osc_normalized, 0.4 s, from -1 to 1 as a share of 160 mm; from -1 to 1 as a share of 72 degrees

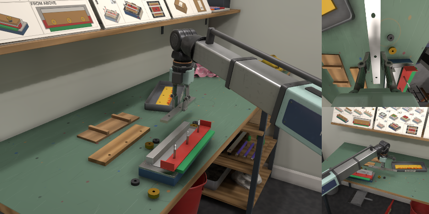R 702 -372 74, 0 0 -100, -100 -8 0, 26. Base. Camera 235 565 469, 47 -81 -36, -86 -51 3

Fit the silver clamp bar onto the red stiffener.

[-0.244, 0.383, 0.194, 0.000, 0.000, 0.000, 0.65, 0.000, 0.000, 0.000]
